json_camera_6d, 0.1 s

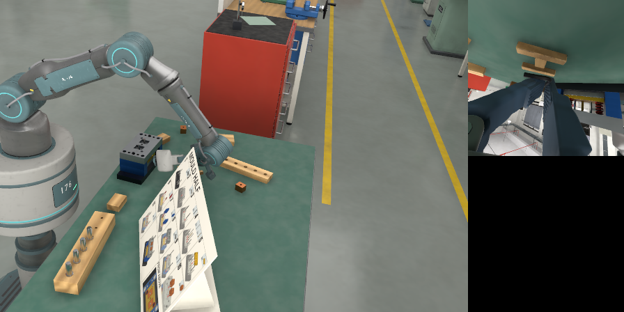R -172 20 1586, -49 14 86, -84 18 -51, 4. Base. Camera 924, 11 -84 -53
{"arm": {"position": [-0.172, 0.020, 1.586], "rotation": [0.224, 0.974, -0.036, -0.844, 0.175, -0.507], "gripper": 0.004}, "base": [0.000, 0.000, 0.000]}

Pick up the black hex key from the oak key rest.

{"arm": {"position": [-0.181, -0.011, 1.576], "rotation": [0.327, 0.927, -0.182, -0.819, 0.181, -0.544], "gripper": 0.000}, "base": [0.000, 0.000, 0.000]}
